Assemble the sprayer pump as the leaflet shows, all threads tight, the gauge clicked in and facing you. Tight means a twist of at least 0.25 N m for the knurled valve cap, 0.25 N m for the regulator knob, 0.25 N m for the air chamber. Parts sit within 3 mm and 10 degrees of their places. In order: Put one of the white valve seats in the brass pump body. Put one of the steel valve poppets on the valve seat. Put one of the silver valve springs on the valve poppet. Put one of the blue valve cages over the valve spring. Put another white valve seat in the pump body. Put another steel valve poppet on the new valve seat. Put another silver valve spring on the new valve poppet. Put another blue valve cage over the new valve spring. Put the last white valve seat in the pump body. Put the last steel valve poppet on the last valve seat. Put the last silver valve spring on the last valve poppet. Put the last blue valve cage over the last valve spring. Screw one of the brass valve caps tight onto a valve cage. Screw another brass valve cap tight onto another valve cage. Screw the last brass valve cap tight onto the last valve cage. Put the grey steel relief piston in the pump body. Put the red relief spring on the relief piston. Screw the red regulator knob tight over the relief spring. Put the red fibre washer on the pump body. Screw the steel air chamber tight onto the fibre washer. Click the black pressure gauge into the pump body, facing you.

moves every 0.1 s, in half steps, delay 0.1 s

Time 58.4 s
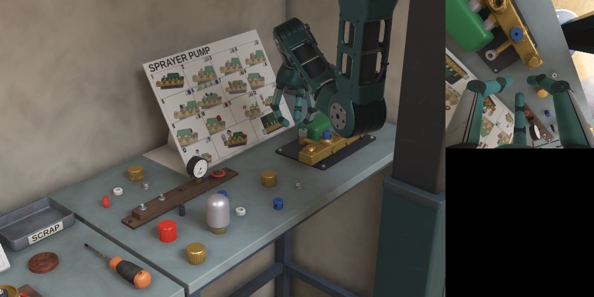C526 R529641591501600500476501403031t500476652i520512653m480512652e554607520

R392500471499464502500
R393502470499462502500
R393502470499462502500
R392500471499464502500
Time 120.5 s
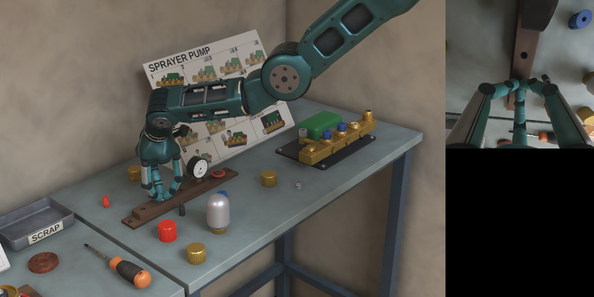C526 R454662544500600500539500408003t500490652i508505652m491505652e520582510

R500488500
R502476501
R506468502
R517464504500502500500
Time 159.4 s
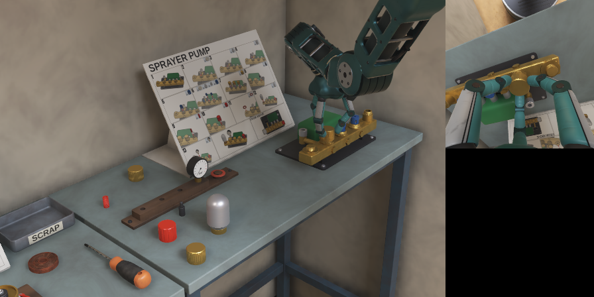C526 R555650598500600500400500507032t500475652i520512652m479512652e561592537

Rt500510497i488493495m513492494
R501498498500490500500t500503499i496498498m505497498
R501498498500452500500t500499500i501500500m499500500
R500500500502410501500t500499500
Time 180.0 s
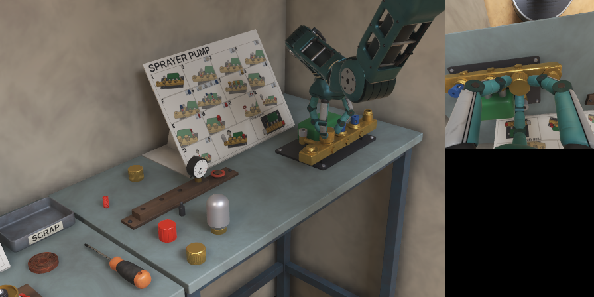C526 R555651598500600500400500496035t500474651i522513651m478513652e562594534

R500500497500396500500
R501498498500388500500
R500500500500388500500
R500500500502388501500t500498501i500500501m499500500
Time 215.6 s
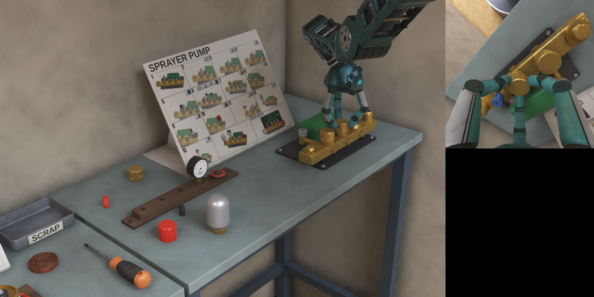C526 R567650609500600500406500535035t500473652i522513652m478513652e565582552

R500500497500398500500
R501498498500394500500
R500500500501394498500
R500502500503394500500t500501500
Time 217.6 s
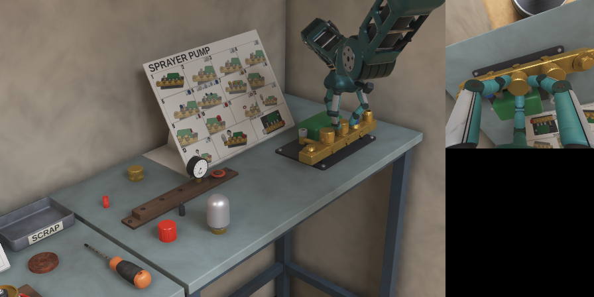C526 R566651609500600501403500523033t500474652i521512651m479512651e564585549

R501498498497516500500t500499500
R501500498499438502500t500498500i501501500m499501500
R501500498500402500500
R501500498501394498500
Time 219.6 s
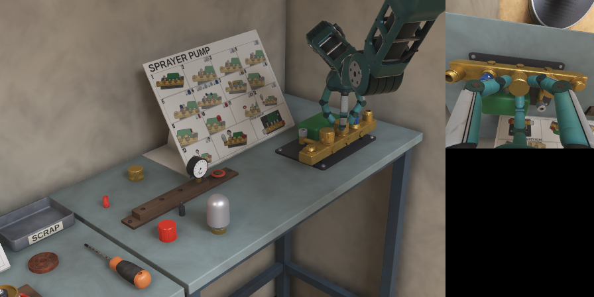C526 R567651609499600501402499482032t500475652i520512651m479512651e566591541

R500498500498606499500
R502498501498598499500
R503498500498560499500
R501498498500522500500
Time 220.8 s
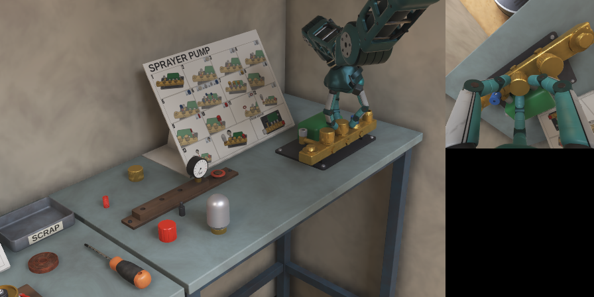C526 R567651609500600500401500517036t500473652i522513652m477513652e565585548

R500500500500396500500
R500500500500394500500t500501499
R500500500502394501500t500501500
R500500500502396501500
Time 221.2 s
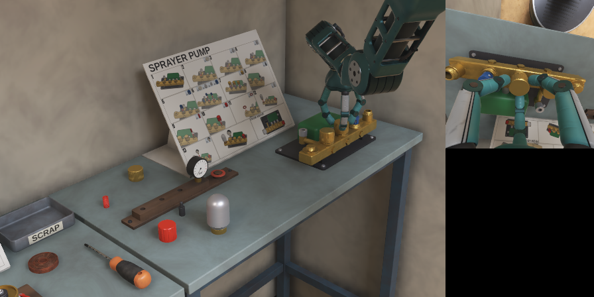C526 R567651609500600499419499441037t500472651i523513652m476514652e568595535

R501500498503396500500t500500501i499499501m501499501
R501500498503396500500t500501500i498499500m502499500
R500500500500402500500t500506498i491495497m509495497
R502500501500440500500t500513495i484491492m516491492
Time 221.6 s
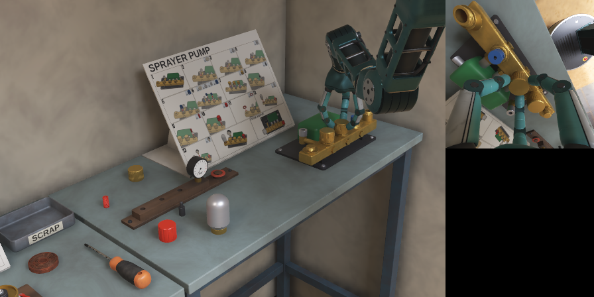C526 R567651609500600499483499401035t500472652i522513652m478513652e573600527

R502500501502486501500t500514495i483490491m516491492
R500500500502540501500t500510496i486492493m512493494
R500500500500584500500t500511496i485491493m514492494
R500500500498602499500t500510497i487492494m512493495
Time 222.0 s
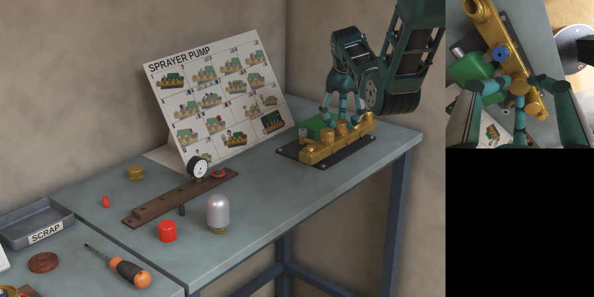C526 R567651609499600500461500408032t500474652i521512652m479512651e572599528

R500500500498606499500t500511496i485491493m514492494
R500500500500606500500t500512495i484491492m515492493
R500500500500604500500
R500500500498604499500
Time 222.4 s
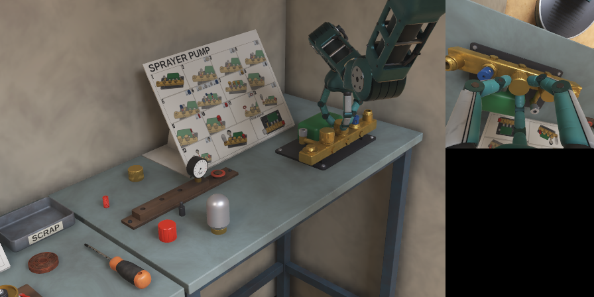C526 R566651609499600501407499463032t500474652i520512651m479512651e567593538

R501500498498606499500t500509497i488493495m511494495
R501500498500606500500t500503499i496498498m504498498
R501500498499590502500t500499500i501500500m499500500
R501500498497516500500t500499500i501501500
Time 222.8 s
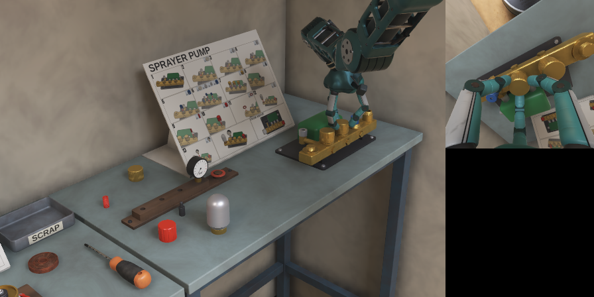C526 R566651609500600501407500537034t500473652i521512652m478513651e565582552

R501500498498438499500t500498500i501501500m499501500
R500498497500402500500
R500498497500394500500
R500500500500394500500t500501500
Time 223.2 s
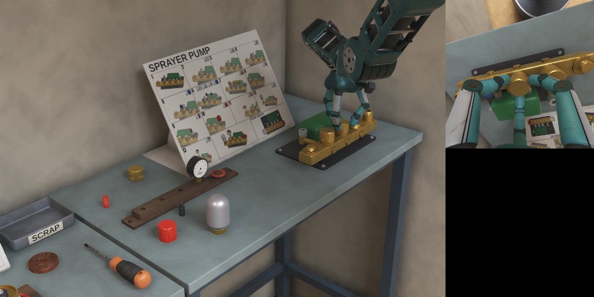C526 R567651609500600499402500478038t500472652i523513652m476514652e566591541

R502500501502394501500t500501500
R502500501502394501500
R500498500503394500500t500501501i499499501m501499501
R500498500504394501500t500501500i499499500m501499500
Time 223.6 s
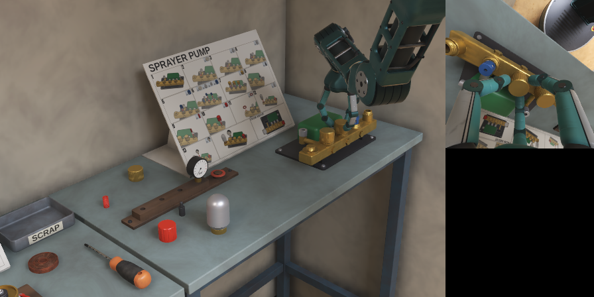C526 R567651609500600499447499415037t500472652i522513652m476514652e570598530

R499498502503400503500t500506498i492495497m508495497
R499498502502440501500t500512495i486492493m514492493
R499500502502486501500t500514494i484491492m516491492
R499500502502540501500t500513495m514492493
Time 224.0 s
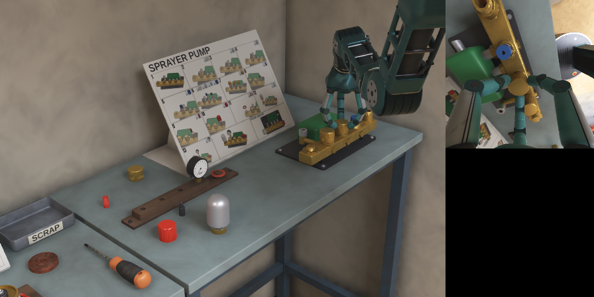C526 R567651609500600500490500401032t500474651i520512651m479512651e573600526

R500498500500584500500
R499498502500602500500
R499500502500606500500
R500498500501606498500
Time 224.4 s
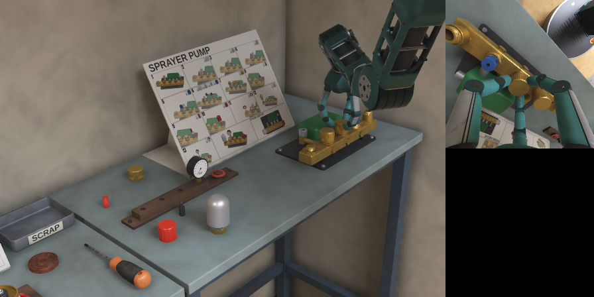C526 R567651609499600500428499430032t500474651i520512651m479512651e569597532

R500498500501606498500
R502500501498604499500
R502498501497604500500
R502498501500606500500
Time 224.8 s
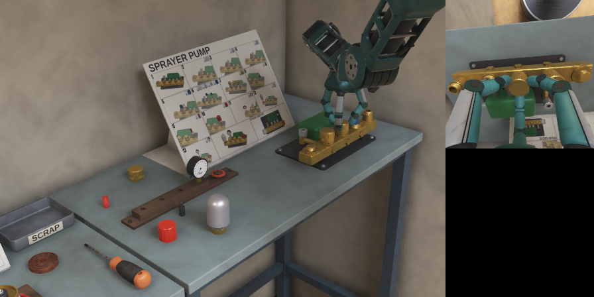C526 R566651609500600500400500502032t500474651i520511651m479512651e565588545

R503498500500598500500
R503498500498562499500
hold
hold
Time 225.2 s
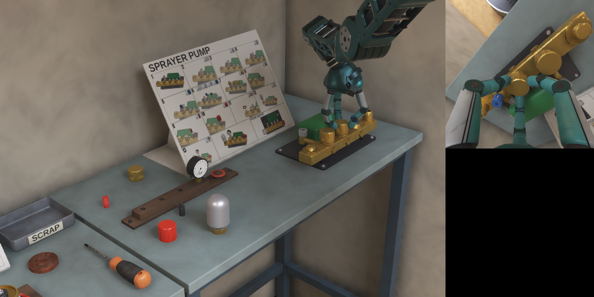C526 R566651609501600500412501548032t500474651i520512651m479512651e564579554

R503498497
hold
hold
Rt500509497i489493495m511494495
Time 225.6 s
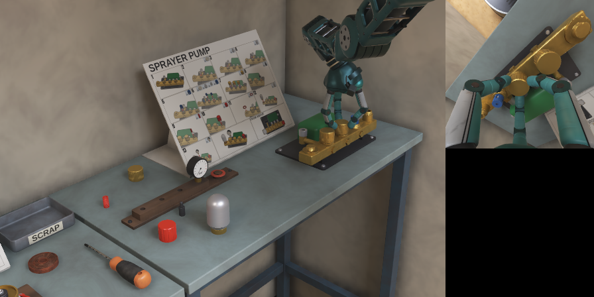C526 R566651609500600500412501548032t500474651i520512651m479512651e564579554

R503498497502492501500t500503499i496498499m504498499
R501498498502456501500t500499500i501500500m499500500
R501500498500416500500t500499500
R501500498500396500500t500499500i501500500m499501500
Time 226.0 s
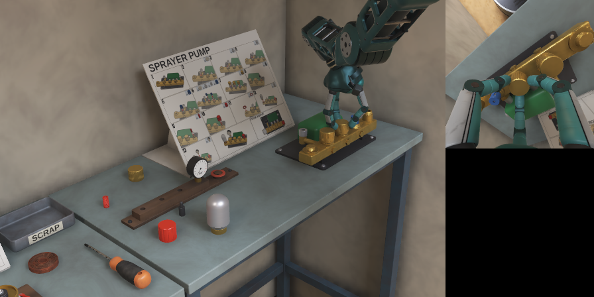C526 R566651609500600500402500518036t500473652i522513652m477513652e565585548

R501500498500392500500
R500500500500394500500
R500500500503394500500i500500499
R500500500503394500500
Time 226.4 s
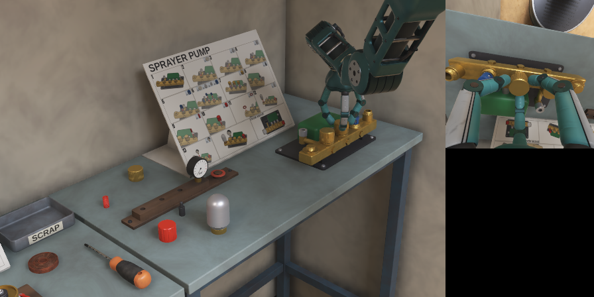C526 R567651609500600499419499442037t500472652i522513652m476514652e568595535

R501500498502394501500t500501501i501501501m501500501
R501500498502396501500t500504501i502501502m503498501
R500500500502404501500t500502499i499499500m502499499
R499500502502440501500t500507497i491495496m508495496
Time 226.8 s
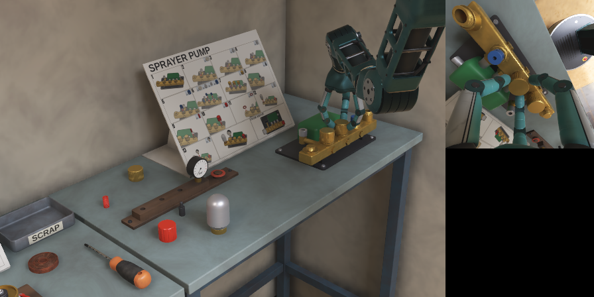C526 R567651609500600500483500402037t500473653i524514653m478513653e573600527

R500502500500486500500t500512494i484491492m514492492
R501500498500540500500t500510496i487492494m512493494
R501500498500582500500t500507497i490494496m509495496
R500500500500602500500t500508497m510494496
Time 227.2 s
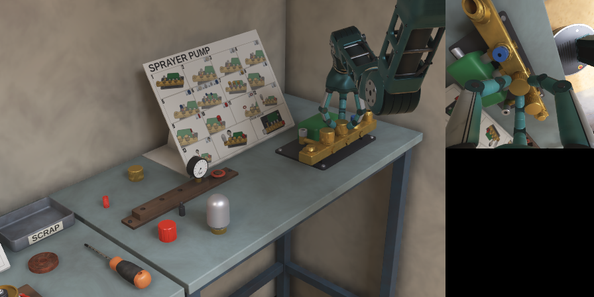C526 R567651609500600500461500408033t500474651i521512651m479512651e572599528

R500500500500606500500t500509496i488493495m511493495
R500500500500606500500t500511496i486492494m513492494
R500500500498606499500i486492493m514492493
R500500500498606499500
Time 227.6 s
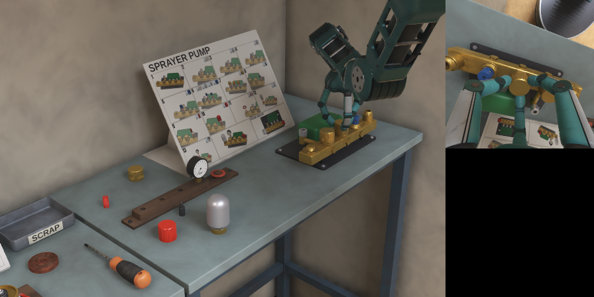C526 R567651609499600500407499464032t500475651i521512651m479512651e566593538

R500500500500604500500t500508497i489494495m511493495
R501498498500604500500t500503499i496498499m504498499
R501498498498590499500t500499500i501500500m499500500
R501500498498518499500t500499500i501501500m499501500
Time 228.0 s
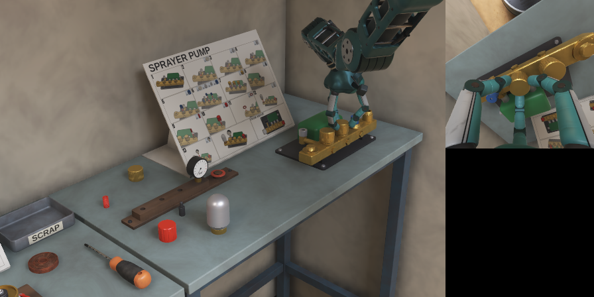C526 R567651609500600500407500537034t500474652i522513652m478513651e564582552

R501500498499438502500t500499500
R500498497499400502500t500499500
R500498497501394498500
R500500500503394500500
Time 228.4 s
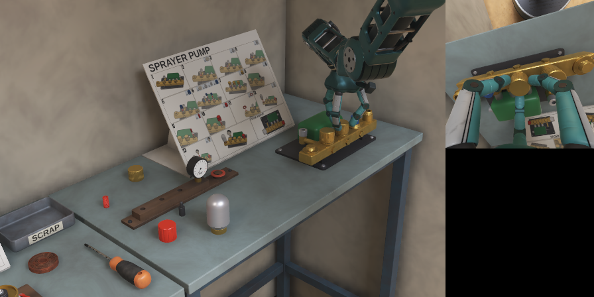C526 R567651609500600499403500478037t500472652i523513651m477514651e566591541

R500500500502394501500t500501500
R500500500502394501500
R500500500503394500500t500498501i500500501m498501501
R500500500503394500500t500501500i499499500m501499500
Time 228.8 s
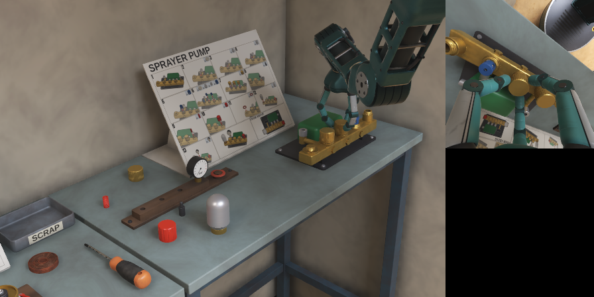C526 R567651609500600499448499415037t500472652i523513651m477514652e570598529

R499498502502402501500t500507498i492496497m508495497
R500498503502440501500t500513495i485492493m516491493
R500500503502488501500t500514495i484491493m516491493
R500500500502542501500
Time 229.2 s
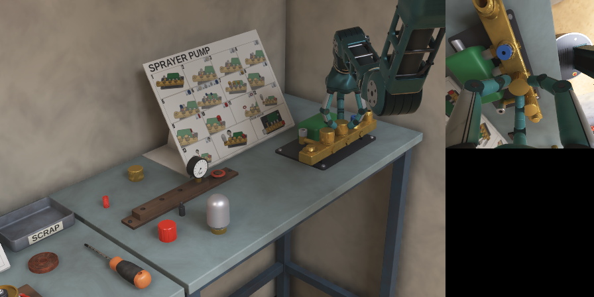C526 R567651609500600500490500401033t500474652i520512651m479512651e573600526

R500500500500582500500i486492493
R499500502500602500500
R499500502500606500500
R499500502500606500500
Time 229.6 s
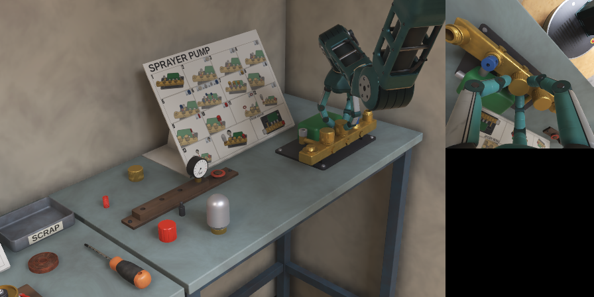C526 R567651609499600500428500430032t500474652i520512651m479512651e569597532

R500500500498606499500
R502500501498606499500
R502500501500604500500
R502500501500604500500
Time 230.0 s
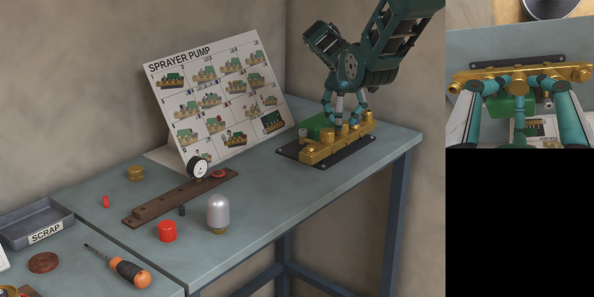C526 R566651609500600501400500502032t500474652i520512651m479512651e565588545

R503500500498598499500
R503500500497562500500
R504498498499522502500
R503498497
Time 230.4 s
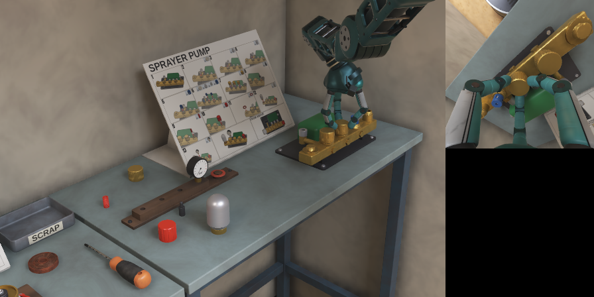C526 R566651609500600500412500548032t500474652i520512651m479512651e565579554

hold
Rt500509496i489494495m511494495
Rt500503499i496498499m504498499
R501500498500492500500t500499500i501500500m499500500
R501500498500454500500t500499500i501501500
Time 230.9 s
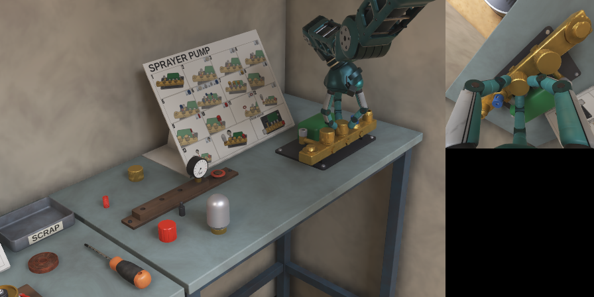C526 R566651609500600500412500547034t500474652i521512651m478513652e564580554

R501500498499414502500t500498500m499501500
R501500498502398501500t500499500
R500502500502394501500
R498502499500394500500
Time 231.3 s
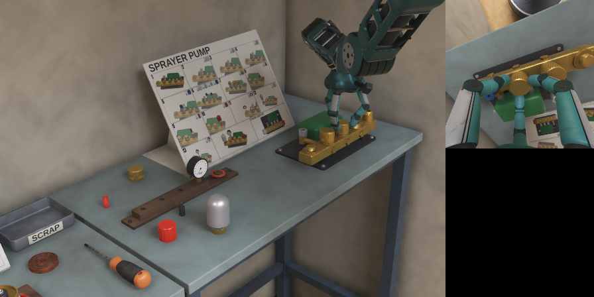C526 R567651609500600500401500488038t500472652i523513651m476514652e566591541

R498500499501394498500m501500499
R500500500503394500500
R500500500502394501500t500502501i500500502m501500501
R503500500502396501500t500504500i498499501m502499501
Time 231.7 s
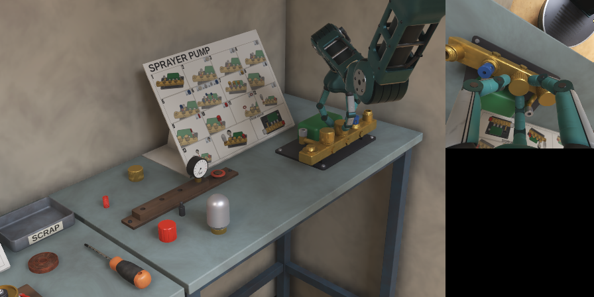C526 R567651609500600499440500420037t500472652i522513651m477513651e570598530

R502500501502402501500t500499500
R500500500502440501500t500504498i496497498m504498498
R500500500502488501500t500512495i486492493m513492493
R500500500500542500500t500519492i478487487m521488488
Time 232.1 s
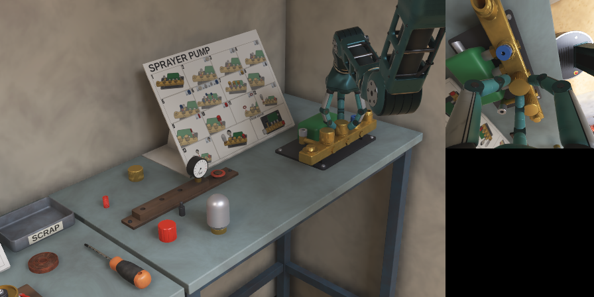C526 R567651609500600500491500400035t500473652i522512652m478513652e574600526

R500500500500582500500t500515495i482490491m517490492
R500498500500600500500t500515494i482490491m517490492
R500498500500606500500t500517493i479488489m520489490
R500500500500606500500t500519491i477487487m522487487
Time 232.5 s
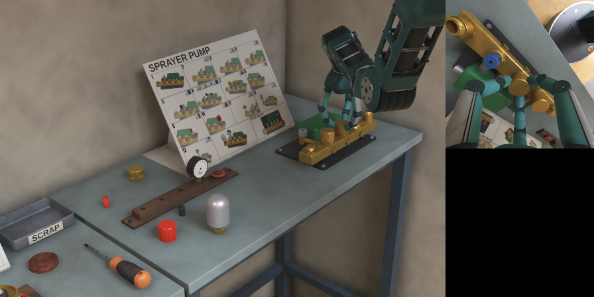C526 R567651609499600500436500423032t500475652i520512651m479512651e569597532

R500498500498606499500t500520491i476486486m524486487
R500498500498606499500
R500498500498606499500t500515494i482490491m518490491
R500498500500604500500t500505498i493496497m506496497
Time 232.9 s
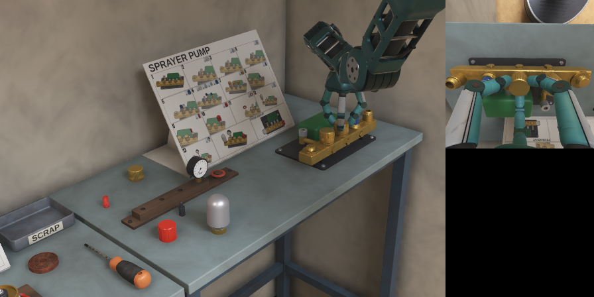C526 R566651609500600500400500493031t500475652i520512651m479512651e565587545

R501498498500590500500t500499500i501500500m499500500
R501498498500516500500t500499500m499501500
R501500498499438502500t500498500i501501500m499501500
R501500498500402500500
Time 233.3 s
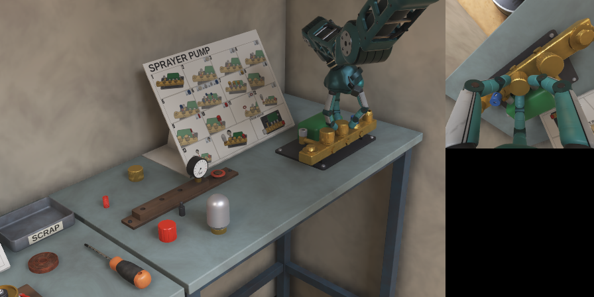C526 R567651609500600500403500526036t500473652i522513652m477513652e565585548

R501498498501394498500
R500498500501394498500
R500500500500394500500
R500502500502394501500
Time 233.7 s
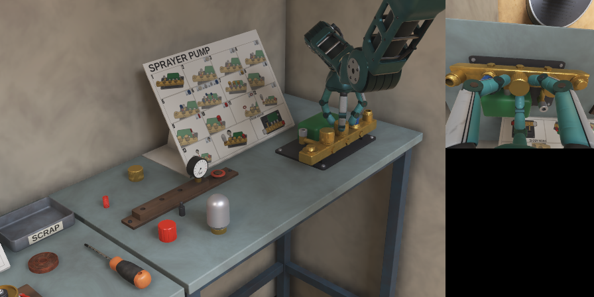C526 R567651609500600499413500450037t500472652i522513652m476514652e568595535

R500502500502394501500t500501501i499499501m501499501
R500500500502396501500t500504501i498499501m503498501
R500498500502404501500
R500498500503440500500t500504498i495497498m504498498
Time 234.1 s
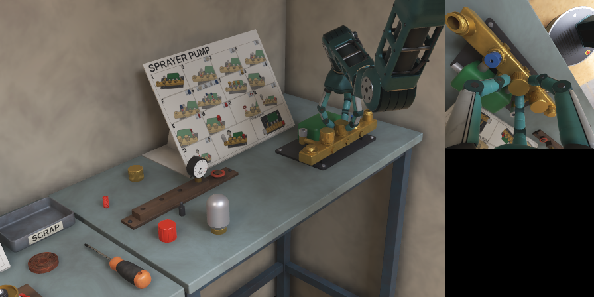C526 R567651609500600499474499403036t500473653i522513653m477513653e573600527

R500500500502486501500t500511495i485491493m514492493
R500502500500540500500t500518492i477487487m522488488
R500500500500582500500t500518492m521488488
R498498499500602500500t500519491i476486486m524486486
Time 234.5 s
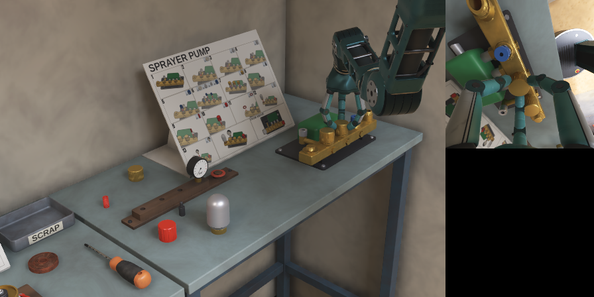C526 R567651609500600500470500405032t500475652i520512652m479512652e572599528

R500498500500606500500i477487486m523487487
R500498500500606500500
R500498500500606500500t500519491i476486485m524486486
R500498500500606500500
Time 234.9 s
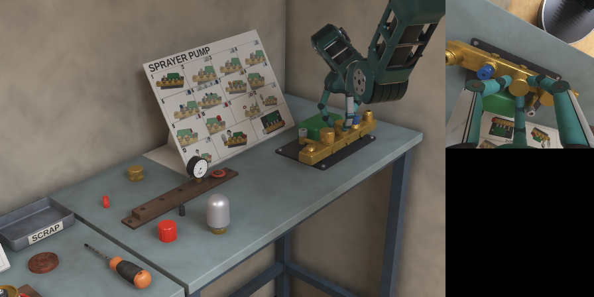C526 R567652609499600500411499455031t500475652i520511652m479512652e567593538

R500498500498604499500
R500498500498604499500
R500498500500598500500
R503498500500562500500
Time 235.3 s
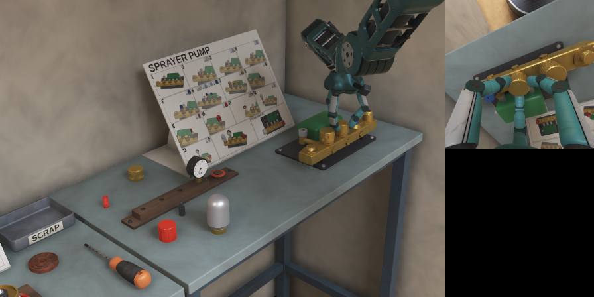C526 R566652609500600500405500531031t500475652i520511652m479512652e564581552

hold
hold
hold
Rt500510496i487493494m513492494
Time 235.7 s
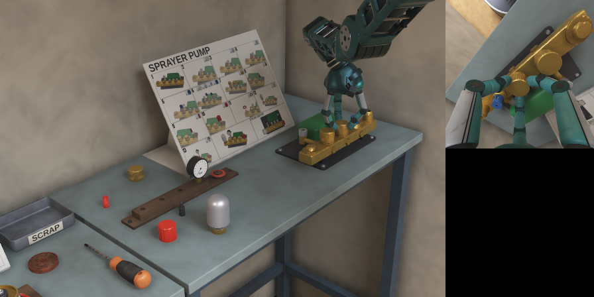C526 R566652609500600500412500548031t500475652i520511652m479512652e565579554

R501498498500492500500t500499500i499500500m501500500
R501498498500454500500i501500500m499500500
R501498498500414500500t500499500i501501500m499501500
R501500498502398501500t500499500i501501500m498501500
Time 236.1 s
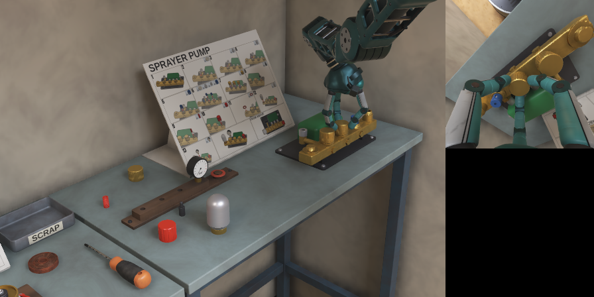C526 R567651609500600500404500527035t500473652i522513652m477513652e565585549

R501500498503394500500t500498500
R500500500501394498500i501500499
R500500500501394498500t500500499
R500500500502394501500t500501500i502501500m499500500
